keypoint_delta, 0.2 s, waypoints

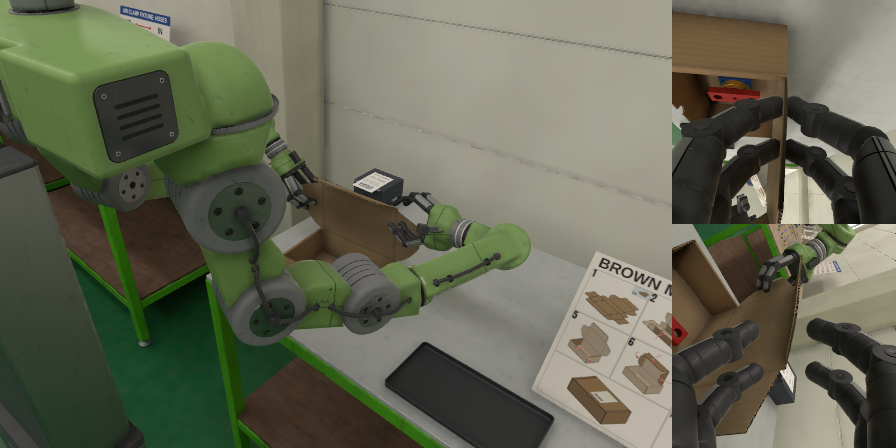R 142 564 912, -66 18 73, 15 -92 36, 33, tips 19 -24 147, 18 24 147, -18 24 147, -18 -24 147. L -65 663 1134, 55 76 -34, 53 0 85, 0, tips 18 7 146, 18 -6 146, -18 -8 146, -18 5 145. Base. Camera 1614, 0 54 84, 100 0 0

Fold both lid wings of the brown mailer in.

R538480506520563469459557454t500500500i500500500m500500500r500500500 L499501500502499501502499501t500481489i500528482m500527484r500478488 B499500500
